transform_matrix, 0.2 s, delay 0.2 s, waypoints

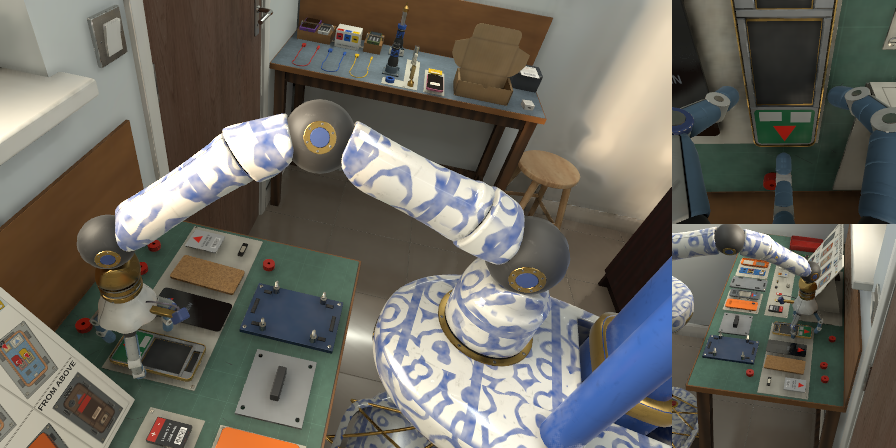R 606 215 27, 0 1 -100, 35 94 0, 93, tips 0 -55 147, 47 27 147, -47 27 147. Base. Camera 213 526 737, 18 -72 -66, -93 -35 13
matrix: -0.938 0.347 -0.002 0.606 0.347 0.938 0.005 0.215 0.004 0.004 -1.000 0.027; gripper: 0.093; thumb: 0.000 -0.055 0.147; index: 0.047 0.027 0.147; middle: -0.047 0.027 0.147
base: 0.000 0.000 0.000

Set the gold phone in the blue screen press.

matrix: -0.938 0.348 -0.003 0.607 0.348 0.938 0.015 0.215 0.008 0.013 -1.000 0.017; middle: -0.048 0.027 0.147
